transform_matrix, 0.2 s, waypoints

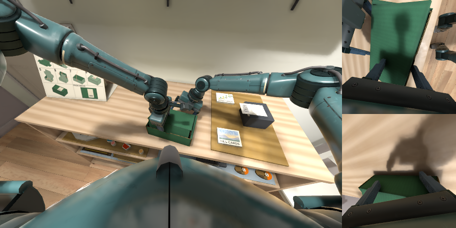R 511 -60 45, 1 40 -91, -30 -87 -39, 105. L 416 25 104, 22 -7 -97, -92 33 -23, 71. Base. Head -1 49. Camera 107 -1 514, 65 -1 -76, -1 -100 0
right matrix: 0.955 -0.296 0.013 0.511 -0.276 -0.872 0.403 -0.060 -0.108 -0.389 -0.915 0.045; gripper: 0.105
left matrix: -0.338 -0.915 0.220 0.416 -0.941 0.332 -0.066 0.025 -0.013 -0.229 -0.973 0.104; gripper: 0.071
base: 0.000 0.000 0.000
head: -0.009 0.864

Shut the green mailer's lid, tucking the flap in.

right matrix: 0.955 -0.296 0.012 0.512 -0.275 -0.872 0.404 -0.060 -0.109 -0.389 -0.915 0.045
left matrix: -0.340 -0.938 0.067 0.408 -0.940 0.340 -0.012 0.027 -0.011 -0.067 -0.998 0.092; gripper: 0.074
